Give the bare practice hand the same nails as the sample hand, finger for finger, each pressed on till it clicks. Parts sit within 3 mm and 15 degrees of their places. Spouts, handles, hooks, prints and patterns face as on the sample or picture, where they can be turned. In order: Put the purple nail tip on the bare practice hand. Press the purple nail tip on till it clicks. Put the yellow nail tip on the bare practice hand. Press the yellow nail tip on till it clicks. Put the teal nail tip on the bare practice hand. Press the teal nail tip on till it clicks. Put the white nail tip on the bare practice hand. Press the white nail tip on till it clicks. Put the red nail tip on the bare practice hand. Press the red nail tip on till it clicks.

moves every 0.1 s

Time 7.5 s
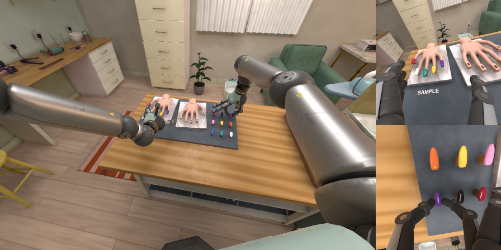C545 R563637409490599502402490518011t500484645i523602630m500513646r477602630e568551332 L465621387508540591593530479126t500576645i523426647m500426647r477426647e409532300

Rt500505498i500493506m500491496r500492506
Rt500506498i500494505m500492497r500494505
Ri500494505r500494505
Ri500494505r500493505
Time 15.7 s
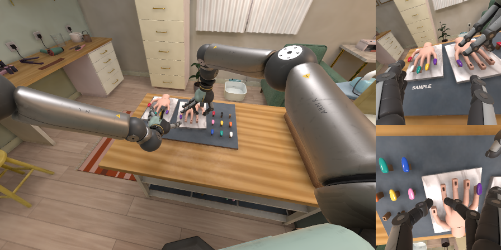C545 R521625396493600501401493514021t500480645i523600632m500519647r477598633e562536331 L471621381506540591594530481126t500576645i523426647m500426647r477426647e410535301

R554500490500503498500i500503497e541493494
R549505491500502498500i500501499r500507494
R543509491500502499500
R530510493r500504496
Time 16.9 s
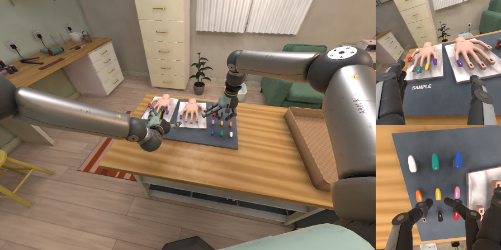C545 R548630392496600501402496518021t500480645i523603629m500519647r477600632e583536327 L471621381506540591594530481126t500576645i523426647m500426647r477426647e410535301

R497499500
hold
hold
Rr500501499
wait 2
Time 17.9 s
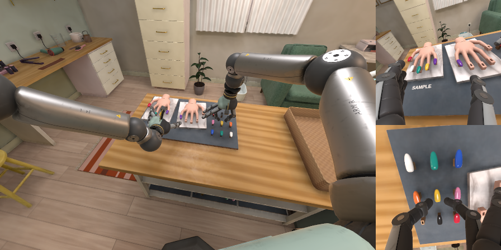C545 R548633392496600500402496518021t500480645i523603629m500519647r477603629e582538328 L472621381506540591594530481126t500576645i523426647m500426647r477426647e410535301

R500510499t500504500m500495500
R500507499
R500503499t500504500m500495500
R499501498t500501500m500497499
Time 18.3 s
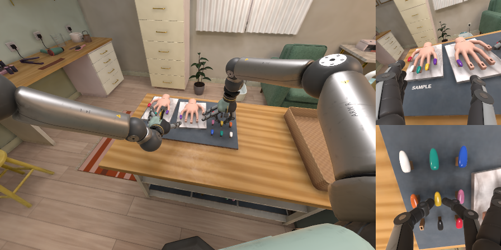C545 R548637392496600501402496518013t500483645i523603629m500514647r477603629e583540328 L472621381506540591594530481126t500576645i523426647m500426647r477426647e410535301

Rt500504499i500496503m500492497r500496503
Rt500506498i500494505m500490496r500494505
Ri500494505m500492497r500494505
Rt500506498i500494505r500494505
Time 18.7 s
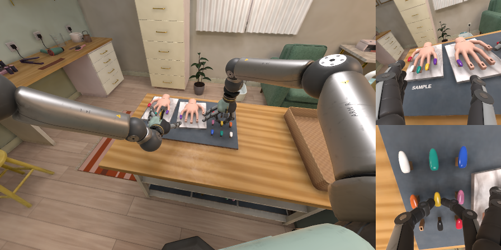C545 R548637392496600501402496518010t500484644i523598633m500512646r477598633e583540328 L472621381506540591594530481126t500576645i523426647m500426647r477426647e410535301

Ri500494505r500494505
R500496499i500493505r500493505
R500492499i500493504r500493504
R499486499i500494504r500493504
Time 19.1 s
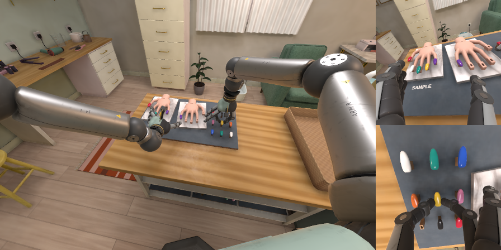C545 R548636392496600501402496518010t500485644i523589639m500512646r477589639e583540328 L472621381506540591594530481126t500576645i523426647m500426647r477426647e410535301

R497482498i500494504r500493504
R489478499500499500500i500494504r500493504
R478478499i500497502r500494503
R463482501500498500500
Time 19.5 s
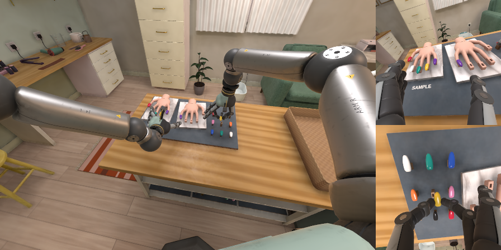C545 R543628393496600501402495517010t500485644i523584643m500512646r477581644e580536328 L471621381506540591594530481126t500576645i523426647m500426647r477426647e410535301

R453489500500497500500i500501499r500497501e460496508
R448495500500496500500
R448497501500496500500
R448500500500496500500i500498501m500493498r500499501 L501499500
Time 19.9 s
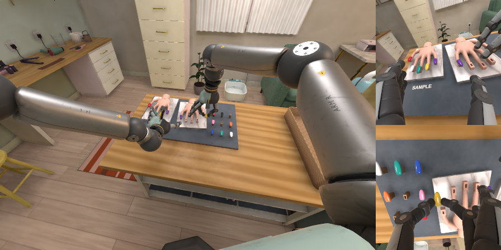C545 R522625393496600501401496512010t500485644i523584643m500512646r477578645e563535330 L472621381506540591594530481126t500576645i523426647m500426647r477426647e410535301

R448501500501497500500 L502499502
R455504500501498500500 L503499504
R461506500500498500500 L503499504
R474506500 L503499503
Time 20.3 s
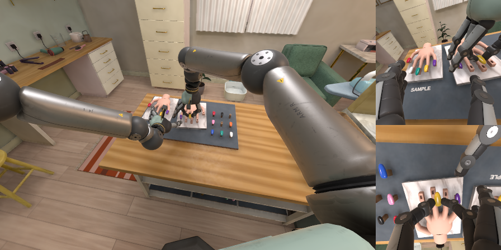C545 R502627394496600500400496508010t500485644i523582644m500512646r477578645e543539330 L473621383506540591594530481126t500576645i523426647m500426647r477426647e412535302

R486505499 L502499503501500500500
R496503498
hold
hold
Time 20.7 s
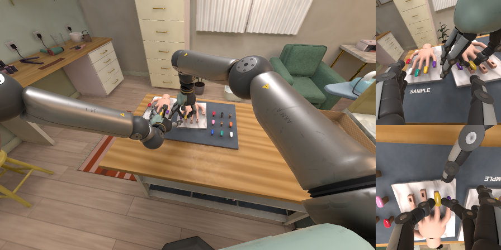C545 R498628394496600501400496508010t500485644i523582644m500512646r477578645e538541329 L473621384506540592594530481126t500576645i523426647m500426647r477426647e412536302

L501499499
hold
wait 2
R502500497
hold
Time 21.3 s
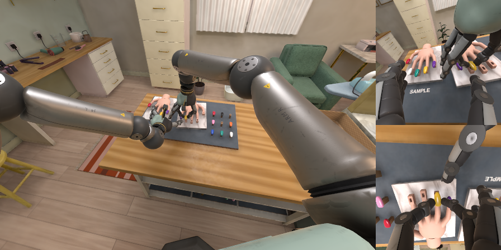C545 R498629394496600501400496508010t500485644i523582644m500512646r477578646e539541330 L473621384506540592594530481126t500576645i523426647m500426647r477426647e413536302

hold
L501499500
R502500497 L504499508
R502502497500500499500 L509500518
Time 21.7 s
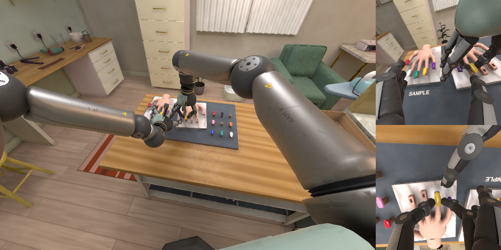C545 R499629394496600501400496508010t500485644i523582644m500512646r477578646e540541330 L475621387506539592594530481126t500576645i523426647m500426647r477426647e414536303

R502504498 L512501522
R501504497 L512502522
R501502498 L508501516
R500501498 L505502509
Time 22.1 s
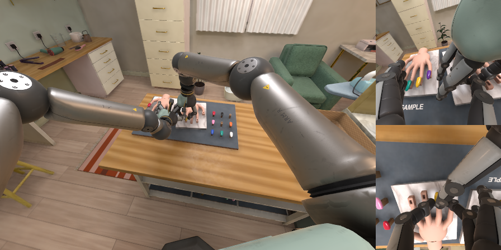C545 R499631394497600500400497508010t500485644i523582644m500512646r477578646e539542329 L479622396506540592594530481126t500576645i523426647m500426647r477426647e419539305

R500500497 L501504504
R500500497 L500507500
R501501498 L499508499
R501501498 L499512498
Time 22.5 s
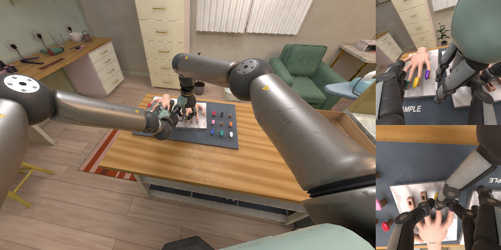C545 R498631394497600501400496508010t500485644i523582644m500512646r477578646e539543330 L479625397506539592594528482126t500576645i523426647m500426647r477426647e421541306

R501501498 L498514497
L497517497
R501501497t500506498i500499500m500491497 L497520497
R501501498r500500499 L496523496
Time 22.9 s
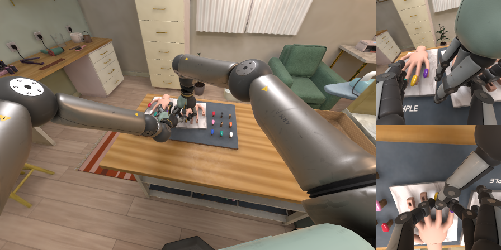C545 R499632394497600501400496508009t500485644i523581644m500512647r477578646e539544331 L479627397508538592595524482126t500575645i523426647m500426647r477426647e421543307

R501501499m500492497r500501499 L496526497498500507500
Rt500504498m500493497r500503498 L496529497
R500502499t500504499i500502499m500494498r500505498 L496531496t500501499
Rt500503499i500504498m500495498r500506497 L496532496
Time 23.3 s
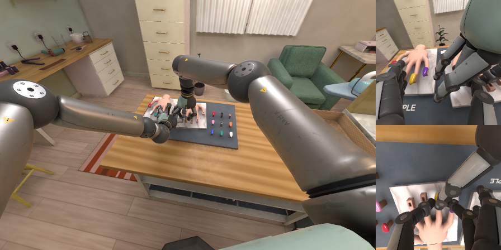C545 R499632395497600501400496508009t500485644i523582643m500513647r477581643e538544332 L479628398510536593597518482126t500576645i523426647m500426647r477426647e421544308

Ri500505497r500506497
Ri500505497r500506497 L497530496
Rt500503499i500505497m500496498r500505497
Ri500504498r500504497
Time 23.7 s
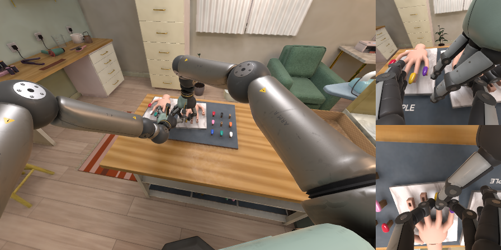C545 R499632395497600501400497508010t500485644i523588640m500513647r477588640e538545332 L478628399511536593597516482126t500577644i523426647m500426647r477426647e420544308

Rt500502499m500497499r500502499 L498528496t500499501
Rt500501500i500499501m500499500r500500501 L499519496
Rt500499500i500497502m500500501r500498502 L500510497
Rm500501500 L501503497
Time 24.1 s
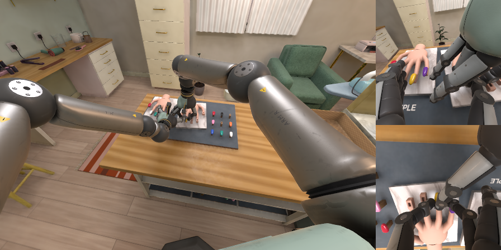C545 R498632395497600501400497508011t500485644i523588640m500514647r477588640e538544331 L478627398509539592596520482126t500576645i523426647m500426647r477426647e420543307

R501499499t500498500 L501497497
R501498499i500499500m500501499r500499500 L501491496
R501495498t500498500 L499487492e497494498
R502490496t500494500m500504499 L492487478
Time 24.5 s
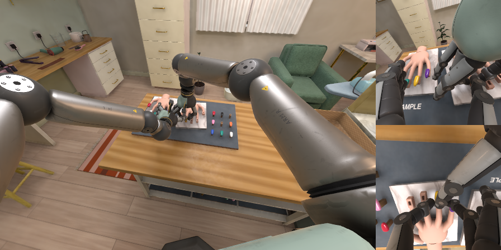C545 R499631394497600500400497508014t500483644i523586641m500515646r477586641e538543329 L478623394506540591594528481126t500576645i523426647m500426647r477426647e419540305

R504486495t500495500i500505497m500505500r500505497 L484490465
R512486492t500497500i500510493m500504500r500510493 L483493463
R522488488500501500500i500511492r500512492e530484502 L487496472
R535492485500502500500i500510493r500510492e545485502 L493499485
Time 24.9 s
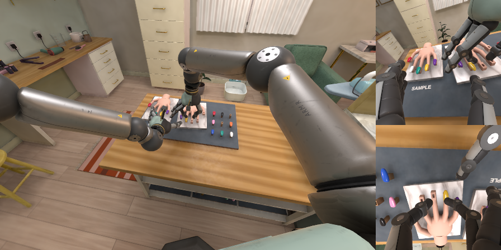C545 R506626391497600501400497508022t500479644i523596634m500519646r477598633e548537331 L472621381505540591594530481126t500576645i523426647m500426647r477426647e411536302

R544496481500503500500r500506495
R548498479500504501500i500504497r500503497 L501500499
R547499478499504501500i500502498r500503498
R546500478499504501500
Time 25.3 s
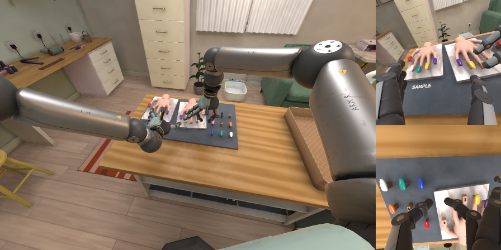C545 R526625382496600501401496514022t500479644i523601631m500520646r477600632e574534329 L471622381505540591594530481126t500576645i523426647m500426647r477426647e410535301

R544502479500503500500r500504497
R541506481500503500500i500503497e538500487
R535509483e530504489 L500499499
R524510488e519506493
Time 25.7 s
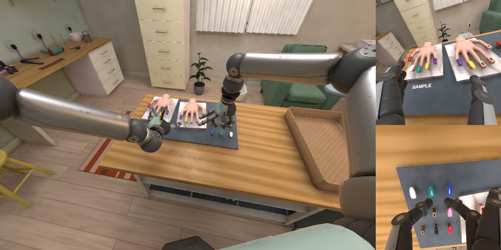C545 R542628375495600501402495518022t500479644i523600631m500520646r477601630e593534323 L472621381505540591594530482126t500576645i523426647m500426647r477426647e410536301

R514508493
R506504496r500502498
hold
hold
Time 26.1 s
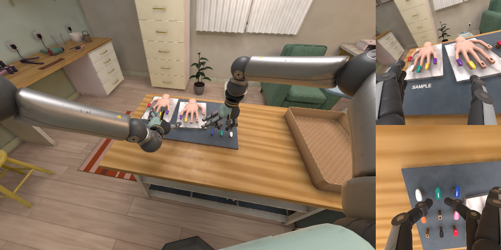C545 R545630374495600501402495517022t500479644i523600631m500520646r477601631e597535321 L472621381505540591594530482126t500576645i523426647m500426647r477426647e410535301

hold
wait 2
R498499500
hold
hold
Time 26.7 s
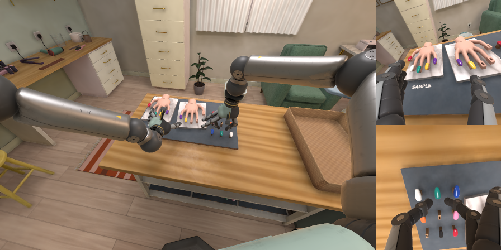C545 R545630374495600501402495517022t500479644i523600631m500520646r477601631e596535322 L472621381505540591594530482126t500576645i523426647m500426647r477426647e410535301

hold
R499504499500501500500
R499508499
R499511499
